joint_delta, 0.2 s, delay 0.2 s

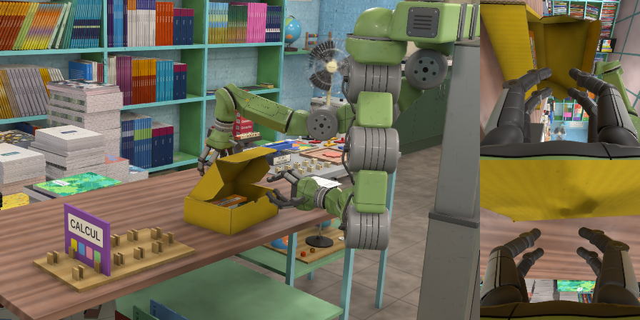R joints -14 41 18 46 138 116 69, 689 -57 118, 19 -1 -98, 8 100 0, 58, tips 19 -37 147, 18 37 147, -18 37 147, -18 -37 146. L joints -61 -32 11 109 70 67 75, 422 17 142, 100 -7 0, 0 0 100, 26, tips 18 21 147, 18 -21 147, -18 -21 147, -18 21 147. Torso joints 718. Base. Camera -445 1568 675, 52 -82 -25, -84 -55 4

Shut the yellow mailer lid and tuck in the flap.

R500500500500500500500499t500500501i500500500m500501501r500500500 L512505496504433489540499t500500501i500500500m500500500r500500500 B500500500
